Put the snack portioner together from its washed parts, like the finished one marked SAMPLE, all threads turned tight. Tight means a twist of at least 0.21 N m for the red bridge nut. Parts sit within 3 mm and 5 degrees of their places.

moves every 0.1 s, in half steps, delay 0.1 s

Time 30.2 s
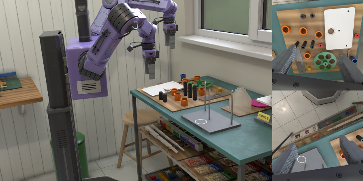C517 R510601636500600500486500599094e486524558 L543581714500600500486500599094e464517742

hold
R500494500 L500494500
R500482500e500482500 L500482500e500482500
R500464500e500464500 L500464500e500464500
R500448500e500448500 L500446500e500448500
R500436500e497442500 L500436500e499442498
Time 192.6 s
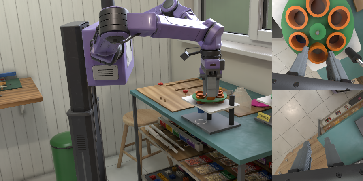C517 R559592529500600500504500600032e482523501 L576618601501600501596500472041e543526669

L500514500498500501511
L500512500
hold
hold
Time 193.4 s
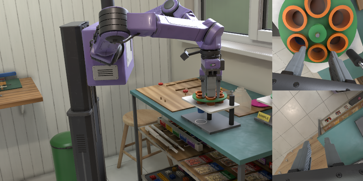C517 R559592529500600500504500600032e482523501 L576620602500600500596500472039e544527669

L519442553500498500500
L529444588500496500500e499464580
L538458613
L541472626500494500500
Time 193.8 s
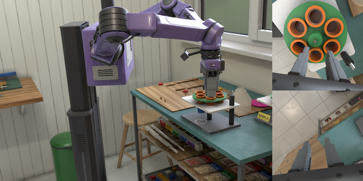C517 R559592529500600500504500600032e481523501 L580611614500600500597500474038e543520680

L543484632
L543490632501494502500
L542500630501494502500e492504592
L544508629e493512589
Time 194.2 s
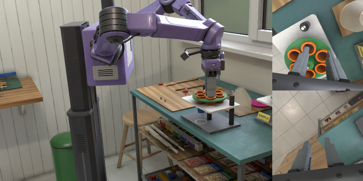C517 R559592529500600500504500600032e481523501 L587608633500600500597500477038e542518697

L543526627500494500500e494522584
L541540626e494526574
L539552622502494499500e495534565
L540556619
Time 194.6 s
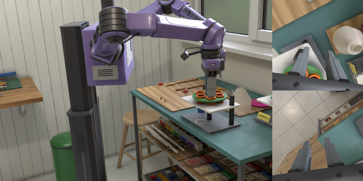C517 R559592529500600500504500600032e481523501 L594613654500600499598500479038e541522710

L540556619500494500500
L540556619500494500500
L540558619
L540558619502496499500e498548541
